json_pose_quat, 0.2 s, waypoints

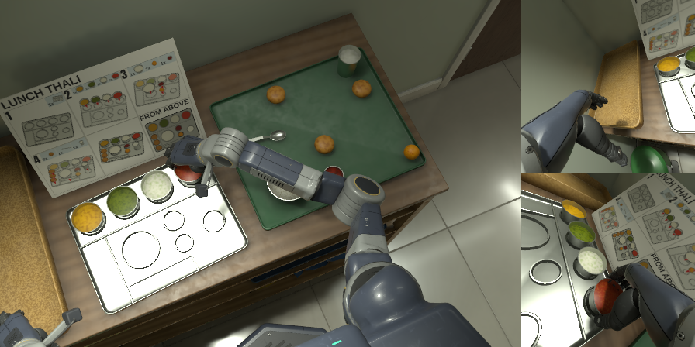R 610 -156 47, 0 0 -100, 87 50 0, 65, tips 14 8 124, 21 88 125, 4 88 125, -13 83 121, -28 85 109. L 470 309 199, 0 0 -100, -97 -24 0, 96, tips 15 12 123, 21 -106 124, 4 -106 125, -13 -107 122, -28 -104 102. Base. Camera 121 19 1369, 26 -22 -94, -64 -77 0
{"right": {"position": [0.610, -0.156, 0.047], "rotation": [0.001, -0.501, -0.866, 0.000], "gripper": 0.065, "thumb": [0.014, 0.008, 0.124], "index": [0.021, 0.088, 0.125], "middle": [0.004, 0.088, 0.125], "ring": [-0.013, 0.083, 0.121], "little": [-0.028, 0.085, 0.109]}, "left": {"position": [0.470, 0.309, 0.199], "rotation": [0.001, -0.787, 0.617, 0.000], "gripper": 0.096, "thumb": [0.015, 0.012, 0.123], "index": [0.021, -0.106, 0.124], "middle": [0.004, -0.106, 0.125], "ring": [-0.013, -0.107, 0.122], "little": [-0.028, -0.104, 0.102]}, "base": [0.000, 0.000, 0.000]}

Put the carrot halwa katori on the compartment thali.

{"right": {"position": [0.610, -0.157, 0.038], "gripper": 0.050, "thumb": [0.014, 0.021, 0.124], "index": [0.021, 0.081, 0.126], "middle": [0.004, 0.082, 0.125], "ring": [-0.012, 0.082, 0.121]}}
